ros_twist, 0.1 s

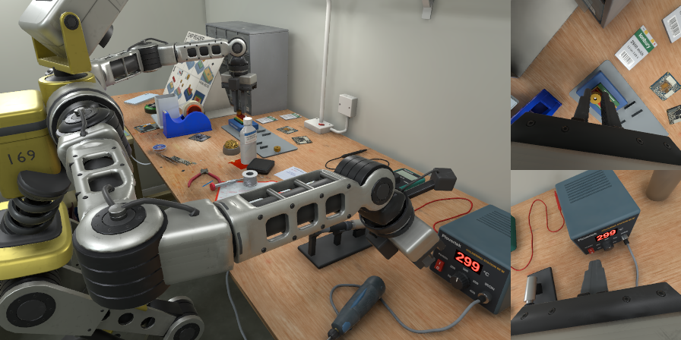R 455 -562 69, 63 -11 -77, -17 -99 0, 0. L 559 276 64, 1 0 -100, 57 -82 0, 19. Base. Camera 9 -834 460, 43 78 -46, 87 -49 -2

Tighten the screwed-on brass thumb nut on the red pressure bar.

right_twist: {linear: {x: 0.000, y: 0.000, z: 0.000}, angular: {x: 0.00, y: 0.00, z: 0.00}}
right_gripper: {position: 0.000}
left_twist: {linear: {x: 0.006, y: -0.006, z: 0.010}, angular: {x: 0.02, y: 0.07, z: -1.72}}
left_gripper: {position: 0.009}
cmd_vel: {linear: {x: 0.000, y: 0.000}, angular: {z: 0.00}}
